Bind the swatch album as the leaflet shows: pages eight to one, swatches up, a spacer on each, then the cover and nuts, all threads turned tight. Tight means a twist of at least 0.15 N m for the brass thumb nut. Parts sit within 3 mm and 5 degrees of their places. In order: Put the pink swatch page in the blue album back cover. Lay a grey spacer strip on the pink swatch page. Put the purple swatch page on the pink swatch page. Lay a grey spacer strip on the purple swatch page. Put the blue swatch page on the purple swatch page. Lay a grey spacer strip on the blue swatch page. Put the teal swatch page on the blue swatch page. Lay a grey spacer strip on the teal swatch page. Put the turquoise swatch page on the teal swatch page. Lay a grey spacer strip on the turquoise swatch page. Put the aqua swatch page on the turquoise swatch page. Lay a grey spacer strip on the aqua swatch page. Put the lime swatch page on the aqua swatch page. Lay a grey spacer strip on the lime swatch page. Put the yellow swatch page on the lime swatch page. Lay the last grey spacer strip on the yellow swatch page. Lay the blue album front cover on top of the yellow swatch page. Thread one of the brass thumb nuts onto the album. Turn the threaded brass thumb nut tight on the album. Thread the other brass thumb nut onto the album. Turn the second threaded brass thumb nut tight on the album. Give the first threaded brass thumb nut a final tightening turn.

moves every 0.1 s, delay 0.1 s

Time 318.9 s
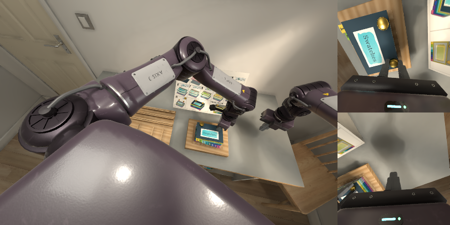C559 R622651318500600500585500448000e601551251 L572665326500600500568500573024e508553325 E539558

L498500499500558500500
L498500499500558500500
L498500499500553501510
L498500499500533501500
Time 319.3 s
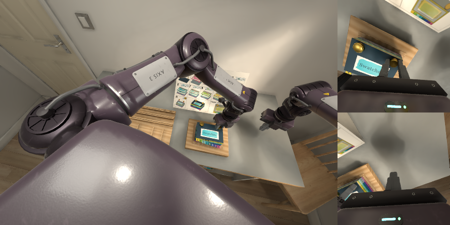C559 R622651318500600500585500448000e601550251 L572665326500600500600500497024e511549323 E539558

L498500499500512500500
hold
hold
hold
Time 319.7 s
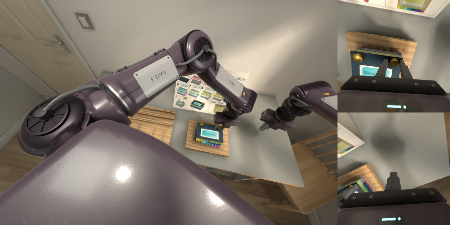C559 R622651318500600500585500448000e601550251 L572665326500600500599500486034e511548322 E539558

hold
hold
L499499500500476500500
L500499500500452500500
L499499500500444500500
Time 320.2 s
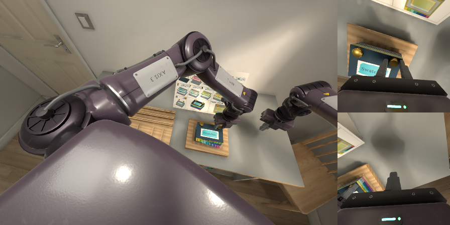C559 R622651318500600500585500448000e601550251 L572665326500600500598500522034e510551323 E539558

L498499500500444500500
L498499500501444500500
L498499500501444500500
L498499499500444500500
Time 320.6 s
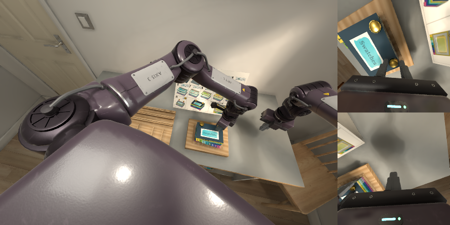C559 R622651318500600500585500448000e601550251 L572665326500600500548500588034e507558326 E539558

L499499500500443500500
L499499499500443500500
L498499499501444500500
L498499499501444500500
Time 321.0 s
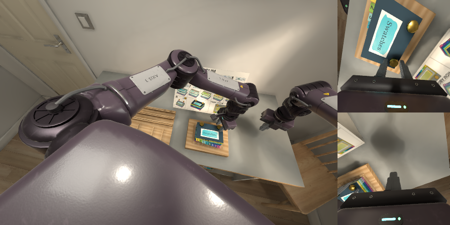C559 R622651318500600500585500448000e601550251 L572665326500600500464500593034e505564326 E539558

L499499499500444500500
L499499500500444500500
L498499499500444500500
L498499499500444500500
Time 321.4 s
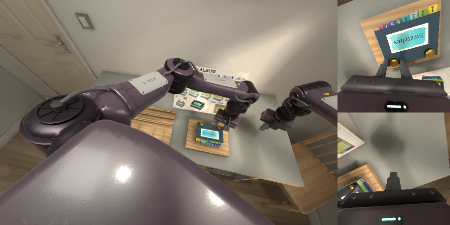C559 R622651318500600500585500448000e601550251 L572664326500600500410500544034e503569326 E539558

L498499499501444500500
L498499500501444500500
L498499499500443500500
L499499499500443500500
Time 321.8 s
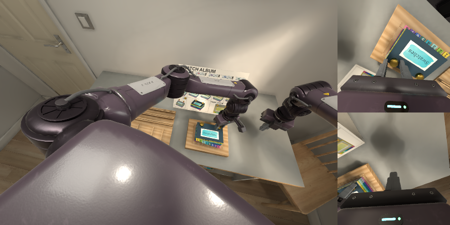C559 R622651318500600500585500448000e601550251 L572664326500600500413500451034e501575325 E539558

L499499499500444500500
L499499499500444500500e503502496
L498499500500444500500
L498499499500444500500e504498498
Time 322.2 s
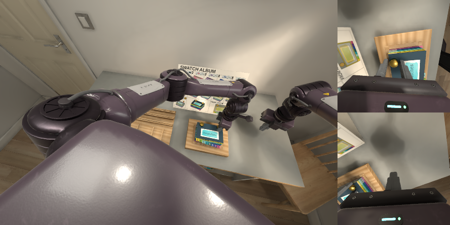C559 R622651318500600500585500448000e601551251 L572664326500600500469500405034e501578324 E539558

L497500499500444500500
L499498500501444500500e504498498
L498499499500443500500e505495499
L499498499500443500500
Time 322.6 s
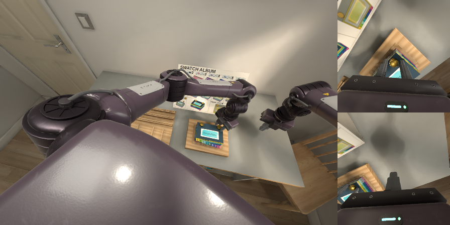C559 R622651318500600500585500448000e601551251 L572664326500600500561500420034e501577325 E539558

L498499499500446500467
L498500499500460500500
L498499499500475500500
L499499499500488500500
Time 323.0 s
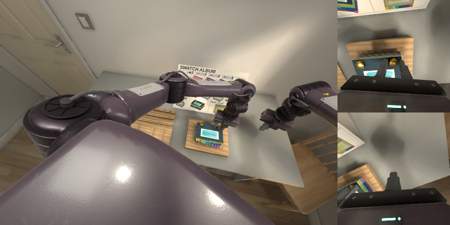C559 R622651318500600500585500448000e601551251 L572664326499600500595501470034e500580323 E539558

L499499499
hold
hold
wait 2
L499499499500525499500
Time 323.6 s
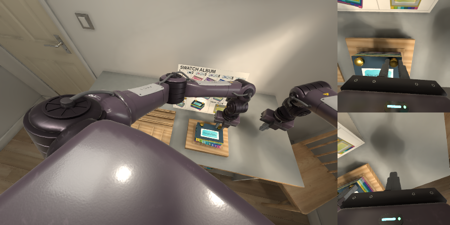C559 R622651318500600500585500448000e601551251 L572664326499600500596501473024e501580323 E539558

L499499499500549499500e504489503
L498499499500557500500
L498499499500557500500
L498499499500557500500
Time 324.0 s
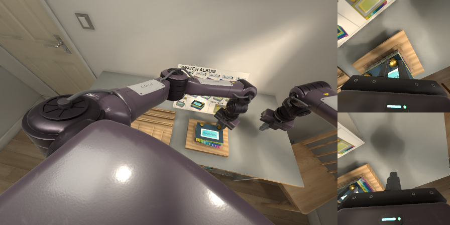C559 R622651318500600500585500448000e601551251 L572664326500600500557500418024e501577325 E539558

L498499499500558500500
L498499500500558500500
L498499500500558500500e508485500
L498499500500558501500
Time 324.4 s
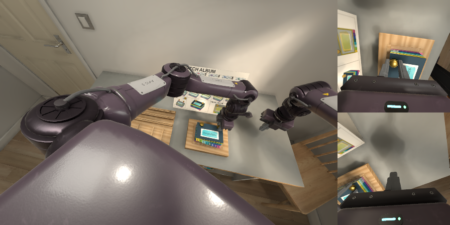C559 R622651318500600500585500448000e601551251 L572665326500600500473500404024e502573326 E539558

L498499500500558501500
L498499500500557500500
L498499500500557500500
L499499500500558500500
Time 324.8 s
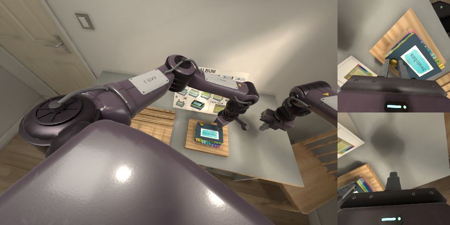C559 R622651318500600500585500448000e601551251 L572665326499600500405499469024e504565327 E539558

L499499500500558500500
L499499500500558500500
L499499500500557499500e508485497
L499499500500557499500
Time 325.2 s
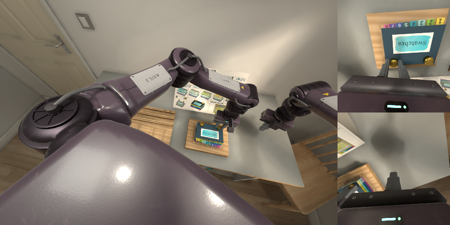C558 R622651318500600500585500448000e601551251 L572664326499600500415500553024e507559326 E539558

L499499499500558500500
L499499499500558500500
L499499499500558499500e504495497
L499499499500558499500e502501499
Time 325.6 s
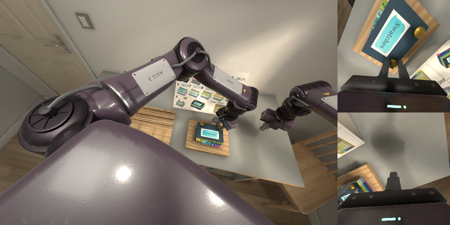C559 R622651318500600500585500448000e601550251 L572664326499600500476500597024e509553324 E539558

L499499500499558500500e502503497
L499499499499558500500e503503497
L499499499500557500500e502503497
L499499499500557500500e502502497
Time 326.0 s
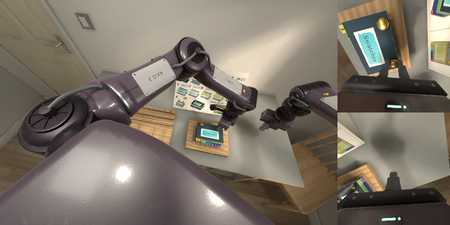C559 R622651318500600500585500448000e601551251 L572665326500600500560500580024e509553324 E539558

L499499499500558500500
L499499499499558500500
L498499499499554500510
L498499499500534500500
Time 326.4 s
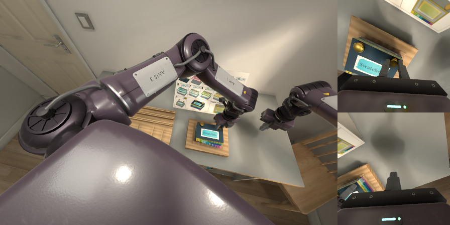C559 R622651318500600500585500448000e601550251 L572664326500600500600500506024e511550323 E539558

hold
hold
hold
hold
L498500500500500500500
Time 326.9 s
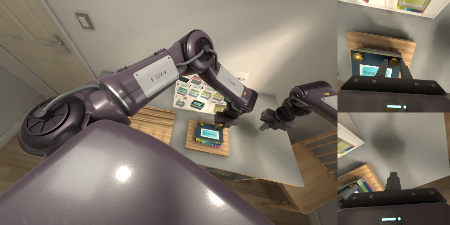C559 R622651318500600500585500448000e601550251 L572664326500600500599500487034e512548322 E539558

L498500500500496500500
L499499499500476500500
L499499499500455500500
L498499500501446500500
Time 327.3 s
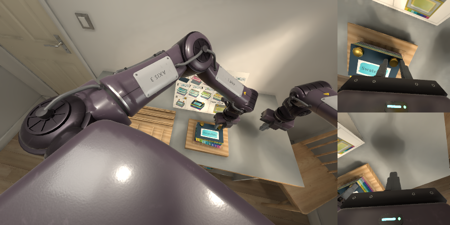C559 R622651318500600500585500448000e601550251 L572664326499600500598501522034e510551323 E539558

L498499500501444500500
L499499500500443500500
L498499500500443500500
L498500499501444500500
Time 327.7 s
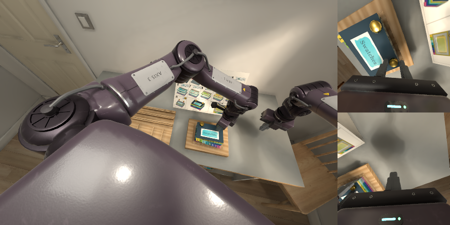C559 R622651318500600500585500448000e601550251 L572664326499600500556501583034e508556325 E539558

L498500499501444500500
L498499499500444500500
L498499500500444500500
L499499500501444500500
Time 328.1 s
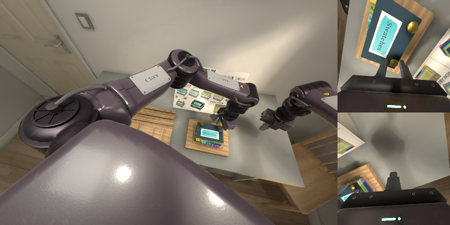C559 R622651318500600500585500448000e601550251 L572664326499600499464500593034e505564326 E539558

L499499499501444500500
L499499499500444500500
L498500499500444500500
L498500499501443500500
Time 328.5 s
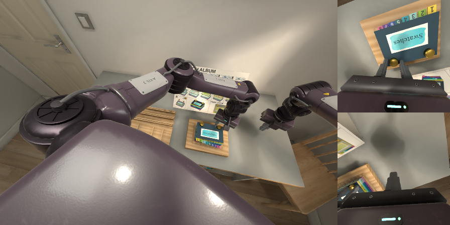C559 R622651318500600500585500448000e601550251 L572664326499600500406500535034e503570326 E539558

L498499499501443500500
L498499499500444500500
L498499499500444500500
L499499500500444500500
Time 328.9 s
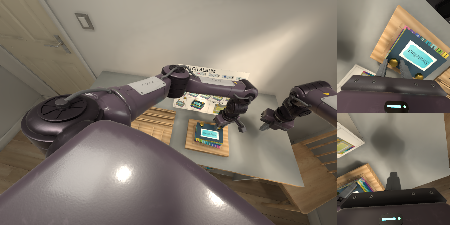C559 R622651318500600500585500448000e601550251 L572664326500600500408500461034e502574325 E539558

L498499499500444500500
L498500499500444500500
L498499499501444500500
L499499499501444500500
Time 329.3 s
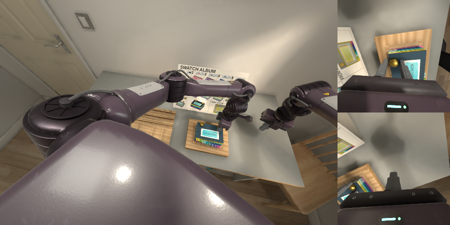C559 R622651318500600500585500448000e601550251 L572665326500600500469500405034e500579324 E539558

L499499499500443500500
L498499499500443500500
L498499499500444500500
L499499499500444500500e503503495
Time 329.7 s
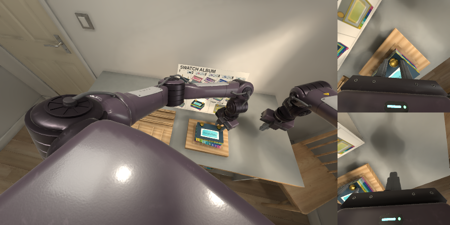C559 R622651318500600500585500448000e601550251 L572664326500600500561500421034e500584322 E539558

L498500499500447500466
L499499499500460500500
L499499499500475500500
L499499499500488500500
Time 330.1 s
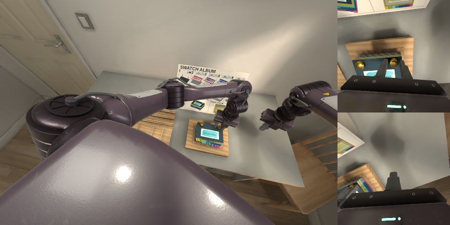C559 R622651318500600500585500448000e601551251 L572665326499600500595500470034e500585320 E539558

hold
hold
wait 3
L498499499500524499500
L498499499500549499500
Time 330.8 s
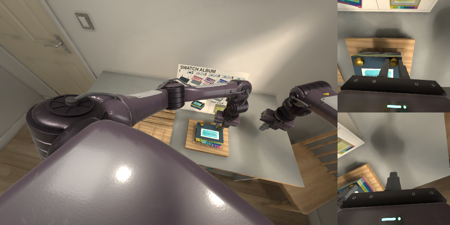C559 R622651318500600500585500448000e601550251 L572665326499600500595501469025e500585321 E539558

L498499499500557500500
L498499499500557500500
L498499499500558500500e505487503
L498499500500558500500
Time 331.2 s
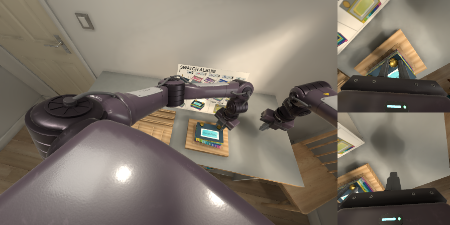C559 R622651318500600500585500448000e601551251 L572665326500600500548500412025e500583322 E539558

L498499500500558500500
L498499500500558500500
L498499500500558500500
L498499500500557500500
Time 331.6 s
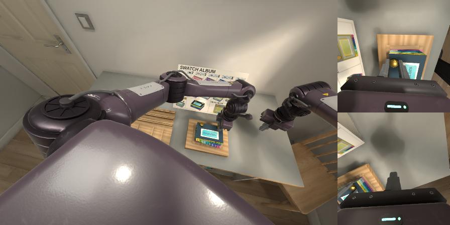C558 R622652318500600500585500448000e601551251 L572665326500600500463500407025e501579324 E539558

L498499500500557500500
L498499500500558500500
L498499500500558500500
L498499500500558500500
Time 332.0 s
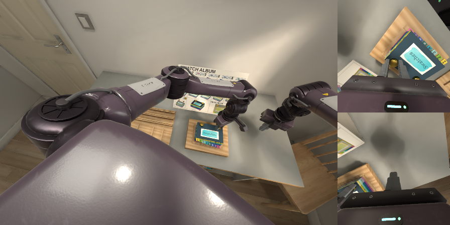C559 R622652318500600500585500448000e601551252 L572665326500600500402500480025e502573326 E539558

L498499500500558500500
L498499500500557500500e508485499
L499499500500557500500
L499499500500558500500
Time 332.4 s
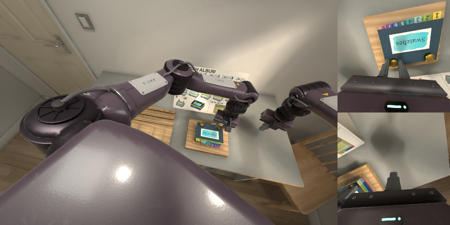C559 R622651318500600500585500448000e601551251 L572665326500600499415500553025e503569326 E539558

L499499500500558499500
L499499499500558499500
L499499499500558499500
L499499499500558500500
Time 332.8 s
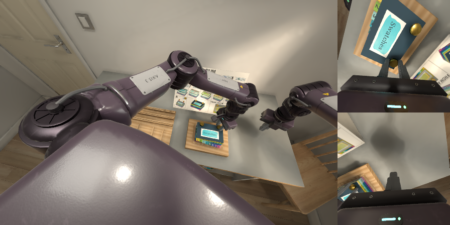C559 R622651318500600500585500448000e601551251 L572665326499600500498500600025e506561326 E539558

L499499499500558500500
L499499499500557500500
L499499499500557500500
L499499499499558500500
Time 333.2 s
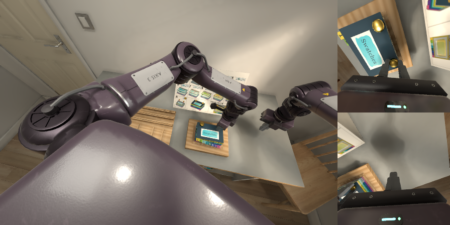C559 R622651318500600500585500448000e601551251 L572665326500600500568500573025e508556325 E539558

L498499499499558500500
L498499499500554500510
L498499499500533500509
L498499499500511500500
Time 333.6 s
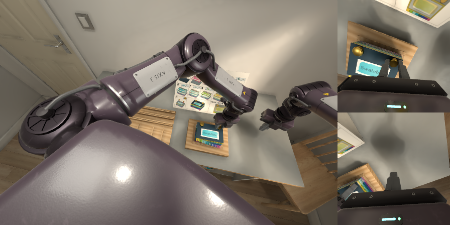C559 R622651318500600500585500448000e601551251 L572665326500600500600500490025e511548322 E539558

hold
hold
hold
hold
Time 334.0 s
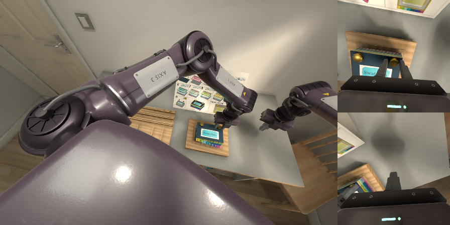C559 R622651318500600500585500448000e601551251 L572665326500600500599500487034e512548322 E539558

hold
L499500500500476500500
L498500499500452500500
L498499500500444500500
L498499500501444500500
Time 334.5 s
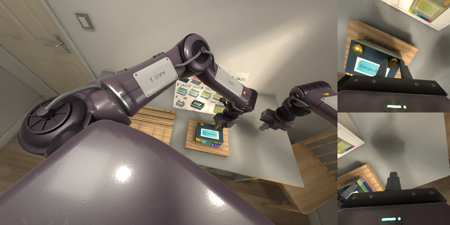C559 R622651318500600500585500448000e601551251 L572665326500600500595501532034e509553324 E539558

L498499499501444500500
L498500499500444500500
L499500500500444500500
L498499500500444500500
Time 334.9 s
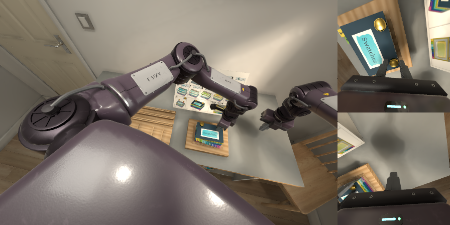C559 R622651318500600500585500448000e601551251 L572665326500600500538500593034e506560326 E539558

L498499499501444500500
L499499499501444500500
L499499499500444500500
L498499500500443500500
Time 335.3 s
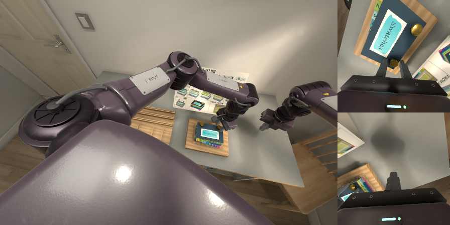C559 R622651318500600500585500448000e601551251 L572665326500600500455500589034e504566326 E539558

L498500499500443500500
L498500499501444500500
L498499499501444500500
L499499499500444500500
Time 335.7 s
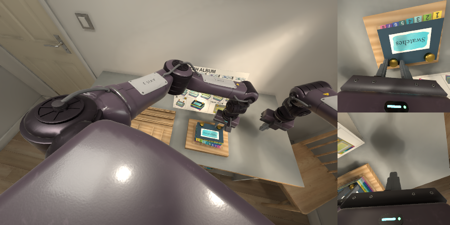C559 R622651318500600500585500448000e601551251 L572665326500600500403500524034e502572326 E539558

L499499499500444500500
L498499499500444500500
L498499499500444500500e501507496
L498499500500444500500
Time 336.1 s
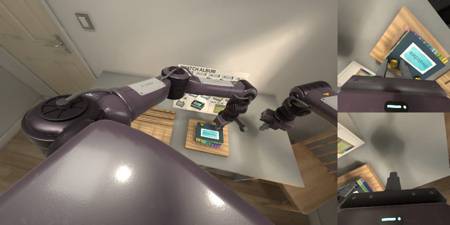C559 R622651318500600500585500448000e601551251 L572665326500600500418500442034e501576325 E539558

L499499499500444500500
L498500499500443500500
L498500499500443500500
L499499499501444500500
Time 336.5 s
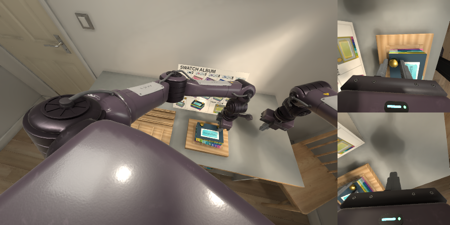C559 R622651318500600500585500448000e601551251 L572665326500600500480500402034e500580324 E539558

L499499499500444500500
L498499499500444500500
L498499499500444500500
L499499499500446500467
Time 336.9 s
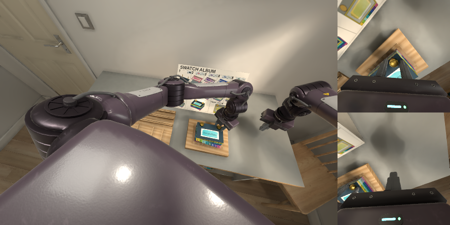C559 R622651318500600500585500448000e601551251 L572665326500600500569500427034e499585321 E539558

L498499499500460500500
L498499499500475500500
L499499500500488500500
hold
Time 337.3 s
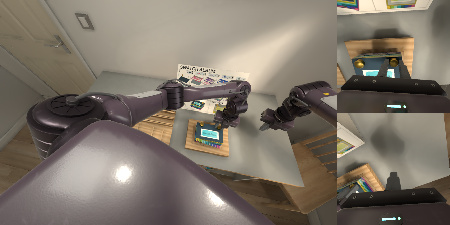C559 R622651318500600500585500448000e601551251 L572665326500600500595500470026e499586320 E539558

hold
hold
hold
L499499500500524500500
L499499500500548500500
